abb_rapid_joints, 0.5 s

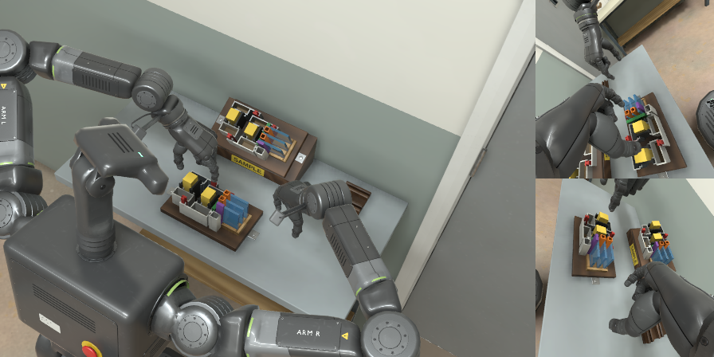R joints 140 70 -119 124 111 -54 -8, 410 -209 129, 0 0 -100, 54 84 0, 43, tips 15 7 124, 15 87 126, 7 44 74, -10 40 66, -21 39 60. L joints 135 37 -105 116 125 -49 -11, 382 13 180, 0 0 -100, -13 99 0, 46, tips 15 -5 124, 15 -89 125, 7 -43 74, -10 -40 66, -21 -39 60. Torso joints 185. Base. Camera -345 -509 1277, 57 27 -78, 50 -86 7
T_ROB_R: MoveAbsJ [140.3,70.0,-119.1,123.9,111.4,-54.5,-8.2], vmax, fine, tool0;
T_ROB_R: g_MoveTo 43.2;
T_ROB_R: Set_thumb [14.6,7.2,124.2];
T_ROB_R: Set_index [14.7,87.2,125.6];
T_ROB_R: Set_middle [6.6,43.6,73.6];
T_ROB_R: Set_ring [-9.7,40.5,66.1];
T_ROB_R: Set_little [-21.5,39.2,59.5];
T_ROB_L: MoveAbsJ [134.6,37.2,-104.7,115.9,125.1,-48.6,-11.3], vmax, fine, tool0;
T_ROB_L: g_MoveTo 46.3;
T_ROB_L: Set_thumb [14.7,-5.1,124.3];
T_ROB_L: Set_index [14.8,-89.3,125.5];
T_ROB_L: Set_middle [6.6,-43.4,74.2];
T_ROB_L: Set_ring [-9.7,-40.1,66.1];
T_ROB_L: Set_little [-21.1,-38.8,59.8];
Set_torso [185.2];
Set_base [0.0,0.0,0.0];

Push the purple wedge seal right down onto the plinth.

T_ROB_R: MoveAbsJ [140.2,69.9,-119.1,123.8,111.5,-54.5,-8.3], vmax, fine, tool0;
T_ROB_R: g_MoveTo 55.0;
T_ROB_R: Set_thumb [14.7,-1.2,124.2];
T_ROB_R: Set_index [15.3,93.5,125.4];
T_ROB_R: Set_middle [6.6,43.6,74.6];
T_ROB_R: Set_ring [-9.7,40.5,65.5];
T_ROB_R: Set_little [-20.9,39.2,59.0];
T_ROB_L: MoveAbsJ [142.6,57.4,-109.8,122.7,120.9,-56.1,-4.7], vmax, fine, tool0;
T_ROB_L: g_MoveTo 54.2;
T_ROB_L: Set_thumb [14.8,0.7,124.2];
T_ROB_L: Set_index [14.9,-93.9,125.3];
T_ROB_L: Set_ring [-9.7,-40.5,65.5];
T_ROB_L: Set_little [-20.8,-38.8,59.8];
